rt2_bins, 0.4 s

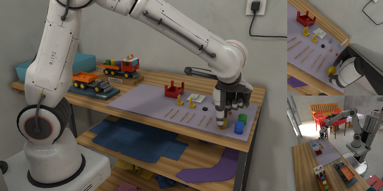R 500 -375 51, 4 0 -100, 100 4 4, 20, tips 21 37 177, 22 96 178, 9 62 106, -14 57 94, -30 55 85. Base. Camera -258 -545 465, 76 51 -40, 55 -84 -3

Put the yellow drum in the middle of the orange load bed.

0 128 128 125 128 128 128 237 128 132 128 128 125 128 128 128 128 128 128 128 128 128 128 128 128 128
